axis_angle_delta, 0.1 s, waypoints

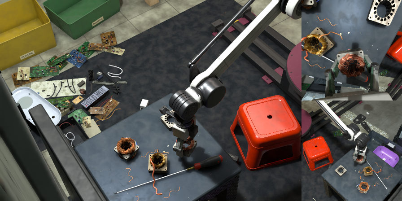R 937 61 504, 0 0 -100, -90 -43 0, 67. Camera 1432 803 1902, -28 -56 -78, -84 54 -8

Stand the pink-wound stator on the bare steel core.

position: -3.0 -10.0 1.4; rotation: 0.89 0.29 0.36 0.4; gripper: 5.7
